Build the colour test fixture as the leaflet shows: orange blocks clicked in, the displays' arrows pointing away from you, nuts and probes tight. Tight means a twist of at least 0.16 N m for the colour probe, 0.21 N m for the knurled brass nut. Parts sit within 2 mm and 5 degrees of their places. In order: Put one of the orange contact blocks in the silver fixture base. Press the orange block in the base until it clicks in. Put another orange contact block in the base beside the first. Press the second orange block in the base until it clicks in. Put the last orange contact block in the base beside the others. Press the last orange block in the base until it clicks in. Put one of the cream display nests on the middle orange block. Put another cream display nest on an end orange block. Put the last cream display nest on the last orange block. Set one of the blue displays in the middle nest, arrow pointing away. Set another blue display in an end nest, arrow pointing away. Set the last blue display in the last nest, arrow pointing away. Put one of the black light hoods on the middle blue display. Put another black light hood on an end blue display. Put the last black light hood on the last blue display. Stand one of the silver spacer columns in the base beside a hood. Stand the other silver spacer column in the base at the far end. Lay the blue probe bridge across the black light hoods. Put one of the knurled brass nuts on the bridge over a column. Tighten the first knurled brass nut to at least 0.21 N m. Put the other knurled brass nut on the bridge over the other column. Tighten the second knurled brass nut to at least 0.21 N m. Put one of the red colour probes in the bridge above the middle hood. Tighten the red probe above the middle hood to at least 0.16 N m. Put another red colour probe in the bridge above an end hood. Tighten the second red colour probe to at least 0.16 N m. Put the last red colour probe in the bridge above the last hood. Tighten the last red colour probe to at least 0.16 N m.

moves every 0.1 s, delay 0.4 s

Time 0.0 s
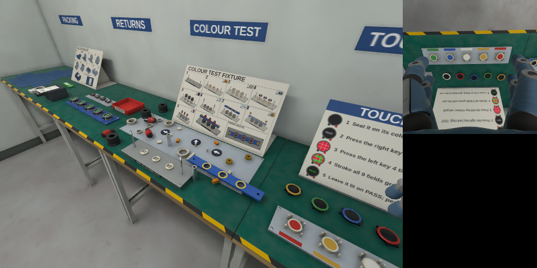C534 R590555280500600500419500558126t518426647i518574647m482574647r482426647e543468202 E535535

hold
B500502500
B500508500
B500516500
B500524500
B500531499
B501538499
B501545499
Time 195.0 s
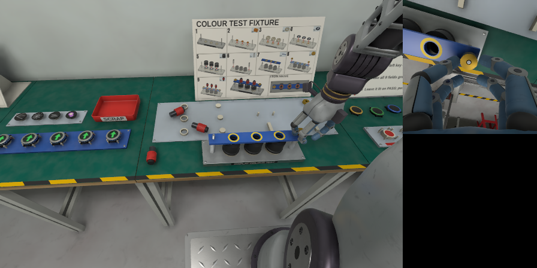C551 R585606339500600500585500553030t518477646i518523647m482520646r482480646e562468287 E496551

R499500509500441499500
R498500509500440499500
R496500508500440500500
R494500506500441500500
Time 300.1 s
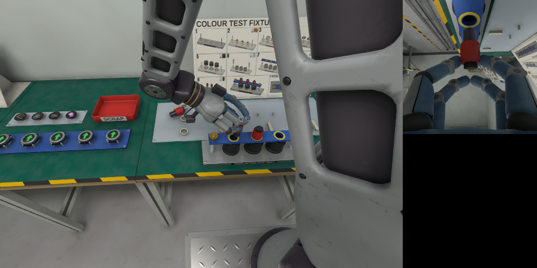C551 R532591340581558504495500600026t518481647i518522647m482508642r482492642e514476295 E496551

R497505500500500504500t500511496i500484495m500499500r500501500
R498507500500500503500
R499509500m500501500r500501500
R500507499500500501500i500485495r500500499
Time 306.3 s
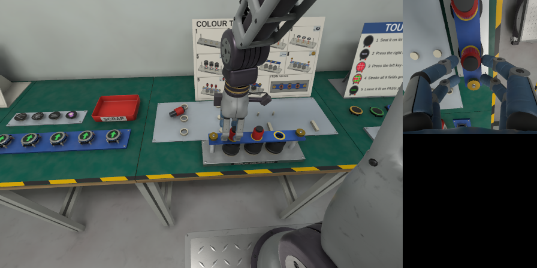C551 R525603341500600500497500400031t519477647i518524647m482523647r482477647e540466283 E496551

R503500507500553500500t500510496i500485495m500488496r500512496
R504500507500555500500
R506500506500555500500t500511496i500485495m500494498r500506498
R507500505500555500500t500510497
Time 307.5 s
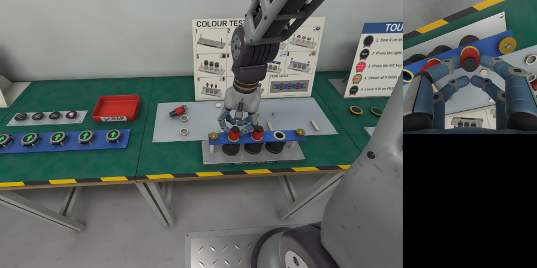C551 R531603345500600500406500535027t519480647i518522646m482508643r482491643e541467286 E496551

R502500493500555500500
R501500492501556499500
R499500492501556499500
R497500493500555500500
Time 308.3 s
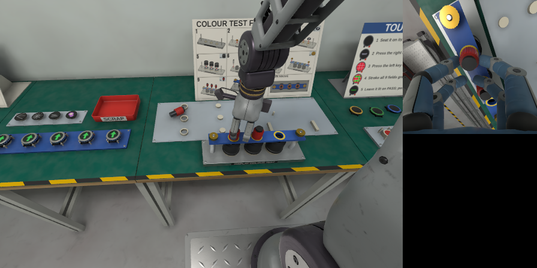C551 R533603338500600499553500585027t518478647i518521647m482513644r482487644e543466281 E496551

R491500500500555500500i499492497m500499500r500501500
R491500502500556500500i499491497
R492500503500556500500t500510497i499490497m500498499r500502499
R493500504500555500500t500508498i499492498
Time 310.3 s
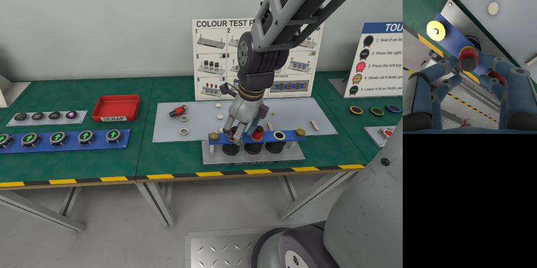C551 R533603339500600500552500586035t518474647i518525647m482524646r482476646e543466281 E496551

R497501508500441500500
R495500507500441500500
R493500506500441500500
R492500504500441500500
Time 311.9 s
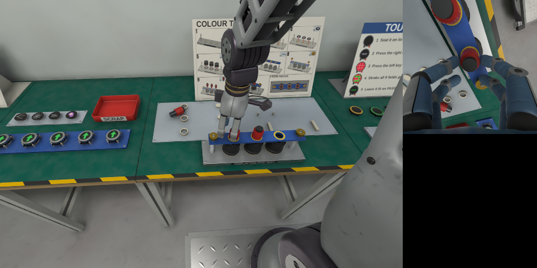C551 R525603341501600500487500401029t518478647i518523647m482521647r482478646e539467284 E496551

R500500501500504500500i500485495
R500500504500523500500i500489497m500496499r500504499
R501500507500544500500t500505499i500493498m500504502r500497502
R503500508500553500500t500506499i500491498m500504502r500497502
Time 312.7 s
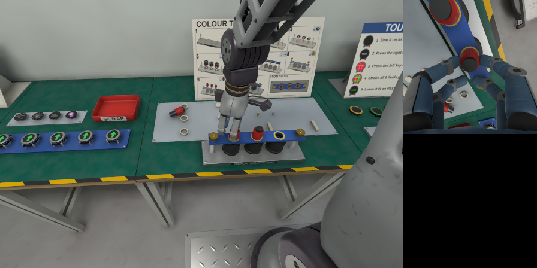C551 R526603343501600499447500415028t518479647i518522647m482513645r482486645e540467285 E496551

R508500502500556500500t500509497m500497499r500503499
R508500501500556500500t500508497i500487495m500499499r500501499
R508500499500555500500i500487496
R508500497500555500500i500488497m500501501r500499501
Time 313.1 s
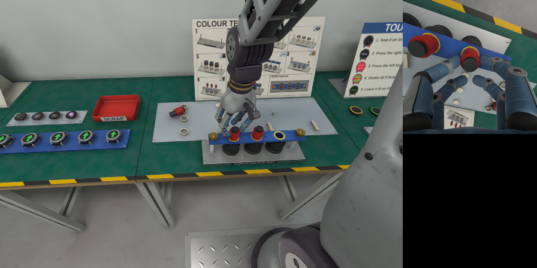C551 R528603345500600500404500473027t518479647i518522647m482511644r482488644e540467286 E496551

R507500496501556500500t500509497i500487496m500499500r500501500
R506500494501556500500t500510497i500485496
R504500493500556500500i500485495m500498499
R503500493500556500500i500486496
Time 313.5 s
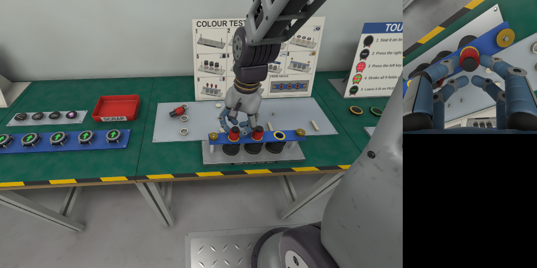C551 R532603344500600499415501553027t518479647i518522647m482510643r482490643e542467286 E496551

R501500492500556500500t500509497i501488496m500501500r500499500
R499500492500555500500m500502501r500498501
R498500493500555500500t500508498i501490497m500503501r500497501
R496500493500556500500i501490497r500498501
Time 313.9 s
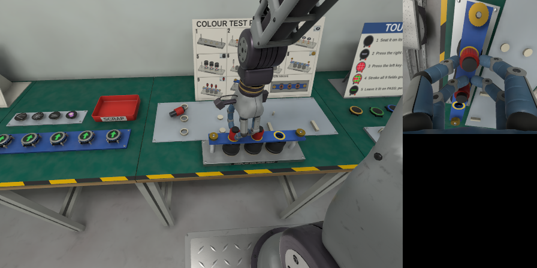C551 R533603342500600500483500599027t518479647i518521647m482509643r482491643e543466284 E496551

R495500494500556500500t500509497i501489497m500501500r500499500
R494500495500556500500
R493500497500556500500
R492500499500555500500t500510497i501489496m500498500r500502500
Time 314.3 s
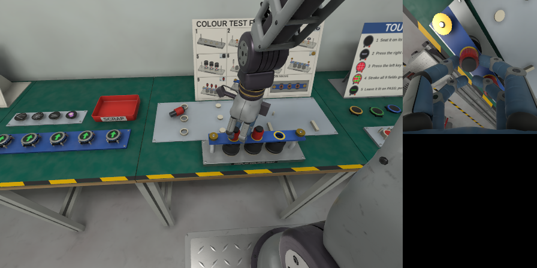C551 R533603338500600500561500579027t518478647i518521647m482511643r482489644e543466281 E496551

R492500500500555500500t500511496i501488495m500498499r500502499
R492500502500556500500i501487495r500503499
R492500504500556500500t500508498i501490497r500501500
R494500505500554500500t500502499i500496499m500501500r500499500
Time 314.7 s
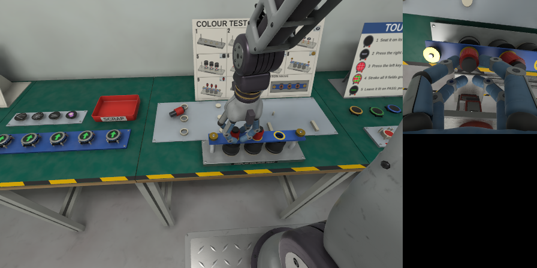C551 R529603337500600500600500497027t518478647i518521647m482511643r482489643e542465280 E496551

R496500505500544500500t500499500i500499500m500502501r500498501
R500500500500505500500t500499500i500500501
R503500495500464500500t500499500i500501500m500502501r500498500
R506500494500444500500t500498500m500502500r500498500
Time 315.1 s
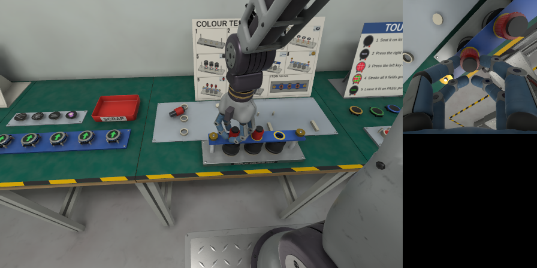C551 R526603338500600500565500424027t518479647i518522647m482509642r482490643e540466282 E496551

R508500496500441500500t500497500i500503499m500504500r500496500
R509500498500441500500t500496500m500504500r500496500
R509500500500440500500m500504501r500496501
R509500502500440500500t500499500m500508502r500492502
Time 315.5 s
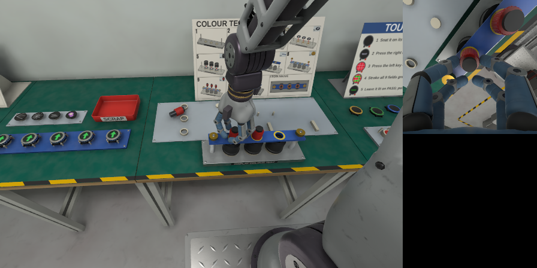C551 R527603337500600500586500449031t518477647i518523647m482511643r482488643e541466281 E496551

R508500503500441500500t500501500m500508502r500492502
R507500505500441500500t500502500m500508502r500493502
R506500507500441500500r500495501
R504500508500441500500m500503501r500497501
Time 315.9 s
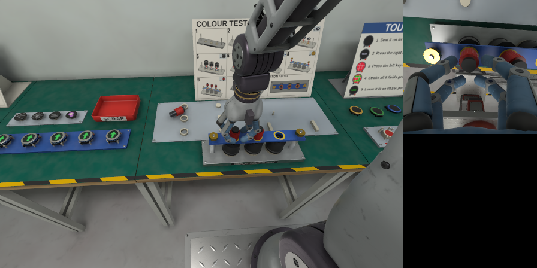C551 R530603337500600500597500525037t518473647i518526647m482515644r482484644e542465280 E496551

R502500508500440499500i500499500
R501500509500440499500
R498500509500441500500
R496500508500441500500
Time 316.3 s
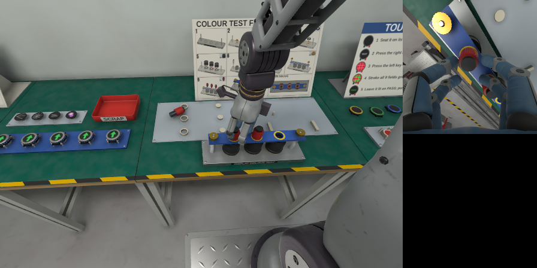C551 R533603340500600500532500595035t518475647i518526647m482524646r482476646e543466282 E496551

R495500507500441500500m500501500
R494500506500441500500
R492500505500441500500
R491500502500441500500
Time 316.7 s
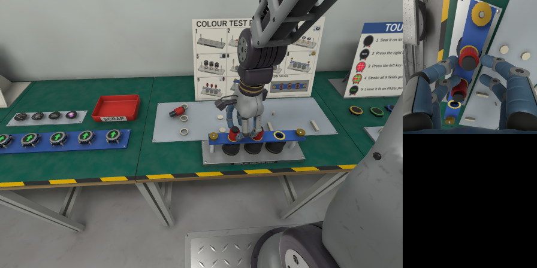C551 R533603343500600500446500584034t518475647i518525647m482524646r482475646e542467285 E496551

R491500500500441500500
R491500498500440500500
R492500497500440500500
R493500495500441500500
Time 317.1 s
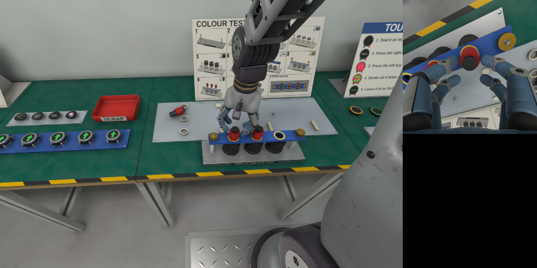C551 R530603345500600500401500510034t518475647i518525647m482525646r482475646e541467286 E496551

R494500493500441500500t500502500i500498500m500499500r500501500
R496500492500441500500t500505500i500495500m500496500r500505500
R497500492500445500500t500505500
R499500495500466500500t500504500i500495500m500496500r500505500
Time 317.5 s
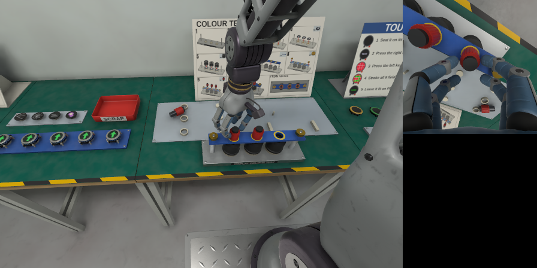C551 R527603344500600500423500437034t518475647i518525647m482525646r482475646e540467286 E496551

R500500498500488500500t500502499i500497499r500501499
R500500500t500506498i500492497m500494498r500505498
Rt500509496i500487495m500490496r500510496
R500500501500504500500t500510496i500486495m500490496r500511496
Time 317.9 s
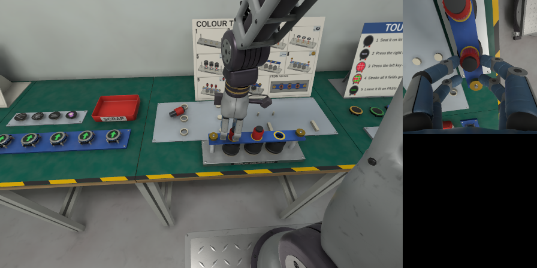C551 R525603341500600500496500400029t518478647i518523647m482522646r482480646e540467284 E496551

R501500504500523500500t500510497i500485496m500492498
R502500507500544500500r500504499
R503500508500553500500m500498500
R505500507500555500500i500485495
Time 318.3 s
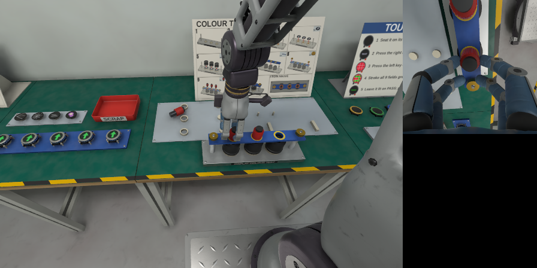C551 R525604341500600500496500400027t518479646i518522646m482513643r482488643e540467284 E496551

R506500506500556500500
R507500505500555500500t500508498i500487496m500502501r500498501
R508500503500555500500t500507498i500488497m500503501r500497502
R508500502500555500500i500489497m500504501r500496502
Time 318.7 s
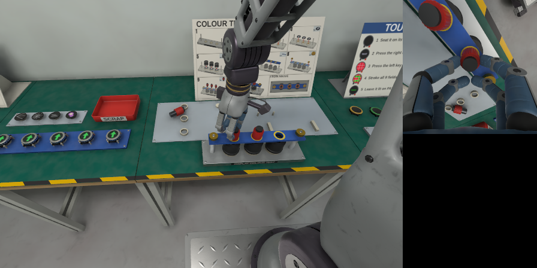C551 R526604344500600500430500429026t518480646i518522647m482509643r482492642e540467286 E496551

R508500500500555499500t500506498i500490497m500504501r500496501
R508500498500556499500t500505498i500492497m500504501r500496501
R507500497500556500500
R507500495501555500500t500508498i500489497m500499500r500502500
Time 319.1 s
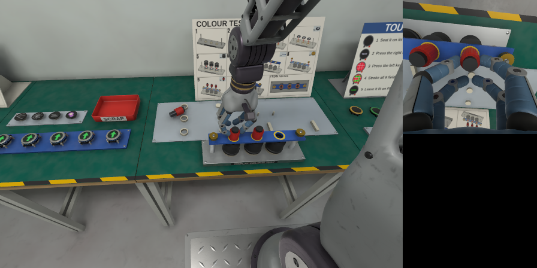C551 R529604345500600500400500504027t518479647i518522647m482511643r482489644e541467286 E496551

R505500494501555500500t500511497i500487496m500495498r500505498
R504500493500555500500i500486496m500494498r500506498
R502500492500556500500t500512496r500505498
R500500492500556500500t500511497i500487496m500498500r500501500
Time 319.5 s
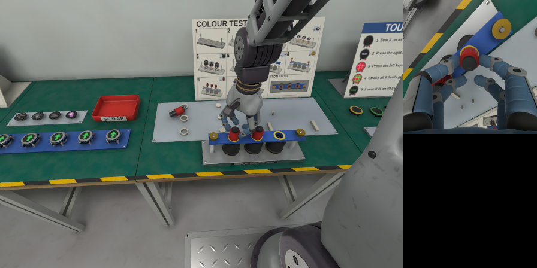C551 R533604344500600500436500577027t518479647i518521646m482515644r482486644e542467285 E496551

R499500492500555500500t500510497i500489497m500501501r500499501
R497500493500555500500t500508497i500491497m500504501r500496501
R495500493500556500500t500507498i500493498m500505502r500495502
R494500494500556500500t500506498i500495499m500506502r500494502
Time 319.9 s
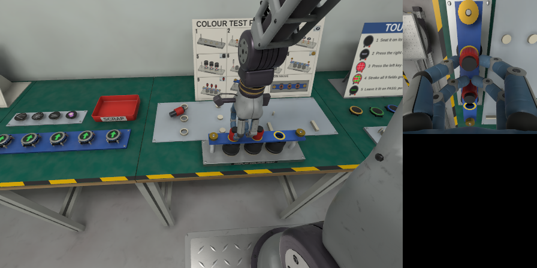C551 R534603341500600500504500600026t518479647i518521647m482509643r482492642e543466283 E496551

R493500496501555500500t501507498i500493498m500503501r500497501
R492500498501555500500t501509497i500491497m500499499r500501499
R492501500500556500500t501511497i500489497m500496499r500504499
R492501501500556500500t500511496i500487496m500495498r500505498
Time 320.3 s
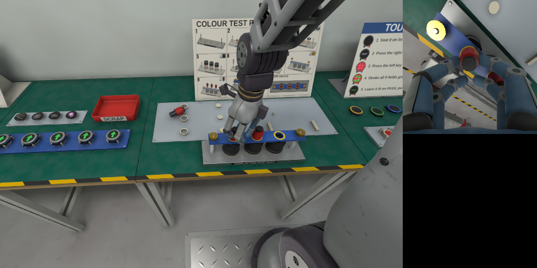C551 R532603337500600499583500556027t518478647i518521647m482514644r482487644e542466281 E496551

R492500503500555500500t500512496i500486495m500495498r500505498
R493500505500555500500t500509497i500490497m500498499r500502499
R494500506500554500500t500503499i500497499m500501500r500499500
R496500506500545500500t500499500i500501500m500503501r500497501
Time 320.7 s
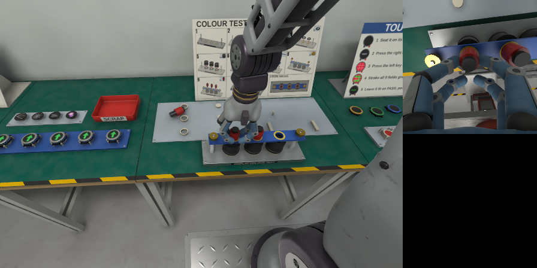C551 R528604336500600500597500476026t518479647i518521647m482512644r482489644e541466280 E496551

R500500501500506500500m500504501r500496501
R504500496500465500500t500499500
R506500495500445500500t500499500i500501500m500503501r500497501
R507500496500442500500t500497500i500503500m500504501r500496501
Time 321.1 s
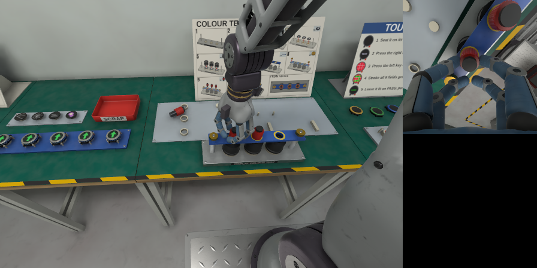C551 R526604339500600499553499416028t518478647i518522647m482511643r482490643e540466282 E496551

R508500497500442500500t501495500i500504500m500504501r500496501
R509500499500442500500t500497500i500502500m500506501r500494501
R509500501500442500500t501500500m500507502r500492502
R508500503500442500500t500502500m500507502r500492502
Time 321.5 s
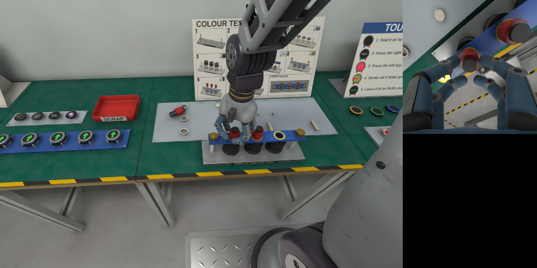C551 R528604337500600500595500467032t518476647i518524647m482515644r482487644e541466281 E496551

R507500505500442500500
R506500507500442500500m500503501r500496501
R505500508500442500500
R503500508500442500500
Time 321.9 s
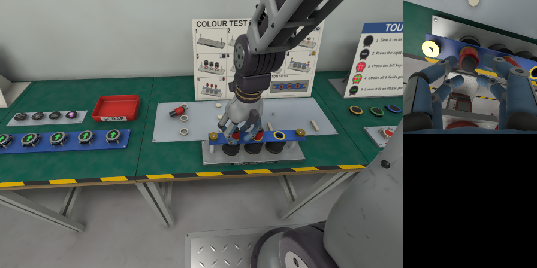C551 R531604337500600500591500542037t519474647i518526647m482521645r482480645e542465280 E496551

R501500508500442499500m500501500
R499500509500442499500
R497500508500442500500
R495500507500442500500
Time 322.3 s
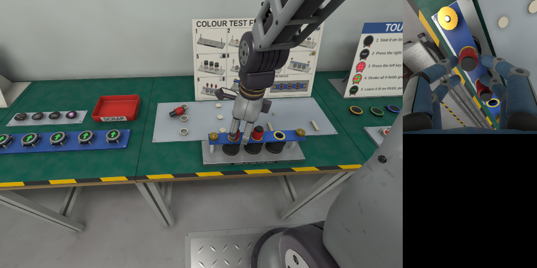C551 R534604340500600500526500597035t518475647i518526647m482524647r482475647e543466282 E496551

R494500506500442500500
R493500505500443500500t500503500i500497500m500498500r500502500
R492500503500443500500t500506500i500494500m500495500r500505500
R491501502500446500500m500495500r500505500
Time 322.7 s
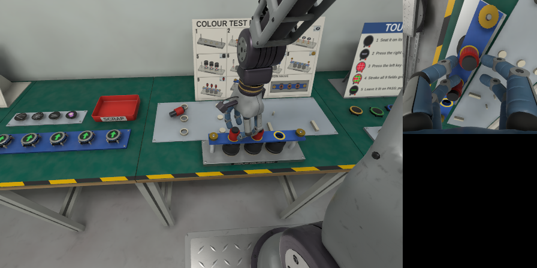C551 R533604343500600500442500582035t518475647i518526647m482525647r482475647e542467285 E496551

R495500501500466500500t500502499i500497499m500498499r500502499
R498500500500488500500t500505498i500493497m500495498r500505498
Rt500508496i500488495m500490496r500510496
Rt500509496i500486495m500489496r500511496
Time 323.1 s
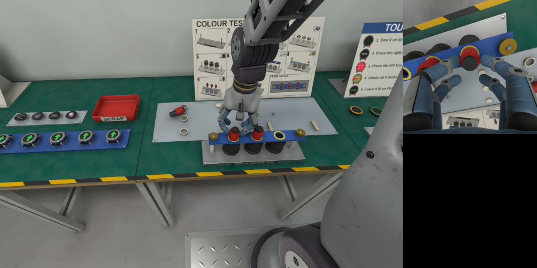C551 R530604345500600500400500510030t519478647i518523647m482522647r482478647e541467286 E496551

R501500500500504500500t500511496i500484494m500490496r500511496
R504499500500521500500t500517494i500476491m500486494r500514494
R506499499500540500500i500475490m500488495r500512495
R507499498500549500500t500519493i500473489m500489496r500511496
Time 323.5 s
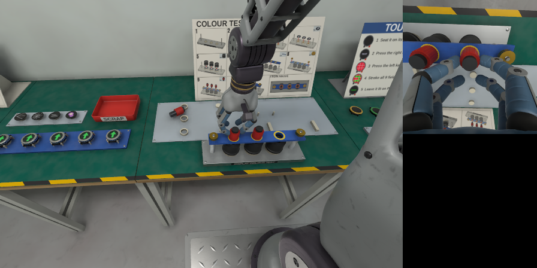C551 R529604345500600500401500489027t519479646i518521646m482513643r482487643e541467287 E496551

R507499497500550500500
R507500496500550500500
R505500495500551500500
R504499494500551500500
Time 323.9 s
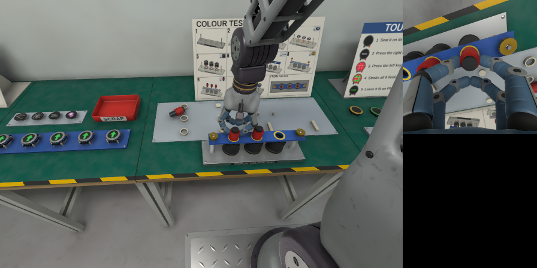C551 R531604345500600500404500529025t518480646i518521646m482506641r482494641e541467286 E496551

R503499493500550500500
R501500493500547500500
R500500494500544500500
R499499494500543500500
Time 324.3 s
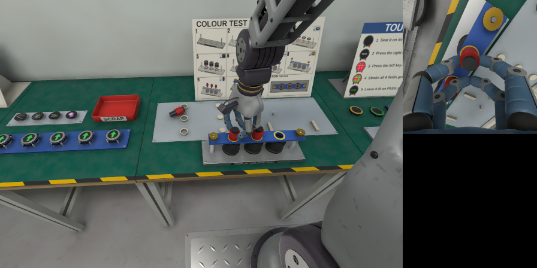C551 R533604343501600500451500587025t518480646i518520646m482506641r482495642e542467285 E496551

R498499495501542500500
R497500495501542500500
R496500495500543500500
R495499496500543500500
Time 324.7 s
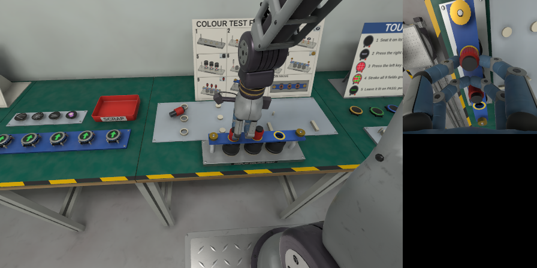C551 R534604340501600499519501598025t518479646i518520646m482506641r482495642e543466283 E496551

R495499497501542500500
R495500498501543500500
R494500499500543500500
R493499500500543500500
